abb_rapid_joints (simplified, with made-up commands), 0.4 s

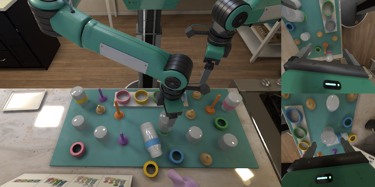R joints 85 7 -101 75 -92 78 -29, 622 52 173, 0 -1 -100, 99 14 0, 84. L joints 79 50 -84 122 -97 92 -39, 479 199 251, -1 0 -100, -94 35 1, 110. Torso joints 857. Base. Camera 905 -28 668, -60 -3 -80, -2 100 -2
T_ROB_R: MoveAbsJ [84.7,7.0,-100.6,75.2,-92.5,78.0,-29.0], v10, fine, tool0;
T_ROB_R: g_MoveTo 84.0;
T_ROB_L: MoveAbsJ [79.4,49.6,-84.3,121.9,-97.1,91.7,-38.5], v10, fine, tool0;
T_ROB_L: g_MoveTo 110.0;
Set_torso [857.2];
Set_base [0.0,0.0,0.0];

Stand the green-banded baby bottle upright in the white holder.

T_ROB_R: MoveAbsJ [84.6,6.5,-100.4,74.5,-92.5,77.8,-28.8], v10, fine, tool0;
T_ROB_L: MoveAbsJ [79.3,49.7,-84.3,121.9,-97.1,91.6,-38.5], v10, fine, tool0;
Set_base [-0.1,-0.1,0.0];
